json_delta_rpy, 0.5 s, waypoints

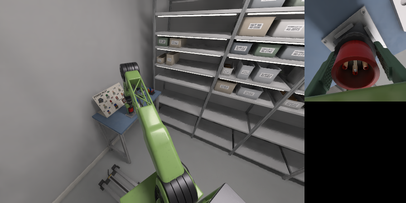R 960 -143 49, 0 0 -100, 10 -99 0, 75. Base. Camera 13 148 939, 66 -43 -61, -54 -84 0

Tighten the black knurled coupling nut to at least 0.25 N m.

{"arm": {"position": {"x": 0.0, "y": 0.1, "z": 0.1}, "rotation": {"roll": 0.0, "pitch": 0.0, "yaw": -2.3}, "grip": 0.85}, "base": {"forward": -0.1, "left": -0.1, "turn_left": 0.0}}
